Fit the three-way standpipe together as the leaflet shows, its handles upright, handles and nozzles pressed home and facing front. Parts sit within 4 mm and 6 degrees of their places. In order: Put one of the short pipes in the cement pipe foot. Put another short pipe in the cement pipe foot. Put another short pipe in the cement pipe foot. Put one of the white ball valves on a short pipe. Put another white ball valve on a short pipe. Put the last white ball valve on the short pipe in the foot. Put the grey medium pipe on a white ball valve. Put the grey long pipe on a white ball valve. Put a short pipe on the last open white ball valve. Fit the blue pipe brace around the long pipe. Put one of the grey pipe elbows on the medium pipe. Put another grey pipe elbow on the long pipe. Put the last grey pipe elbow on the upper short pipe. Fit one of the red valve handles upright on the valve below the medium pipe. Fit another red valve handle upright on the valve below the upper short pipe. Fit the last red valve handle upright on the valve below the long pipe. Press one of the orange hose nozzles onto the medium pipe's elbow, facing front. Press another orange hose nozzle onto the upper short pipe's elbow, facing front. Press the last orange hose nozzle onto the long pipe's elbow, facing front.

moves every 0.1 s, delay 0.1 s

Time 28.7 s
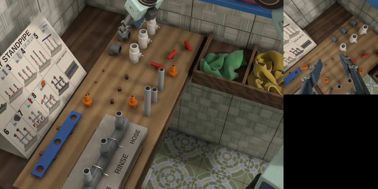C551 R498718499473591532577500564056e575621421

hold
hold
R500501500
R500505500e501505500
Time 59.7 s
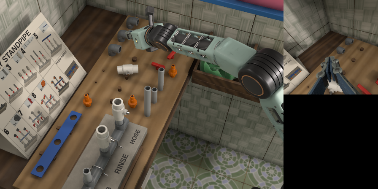C551 R497742515459559570587503549005e577670401

R503502490487509507540
R503502490486510507500
R503502490486510507500
R503502489486510507500
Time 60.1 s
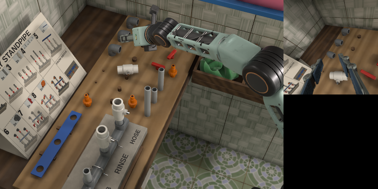C551 R499743511462567563592520534050e579669402

R503501489486510508500
R503502490486510508500
R504503490486510507500
R503502489486510507500
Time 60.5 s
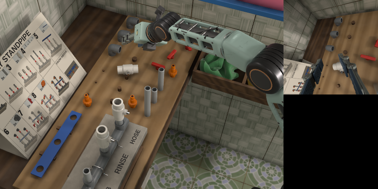C551 R500744505462576553592538511050e582668403

R503501490486510507500
R503502490486509507500
R503502489486509508500
R503501489486510508500
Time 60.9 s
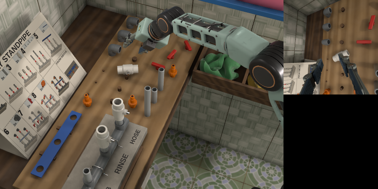C551 R501745501461581544588547492050e583668405

R504501490486510507500
R503502490486509507500
R503501491487509507500
R502501493490507505500
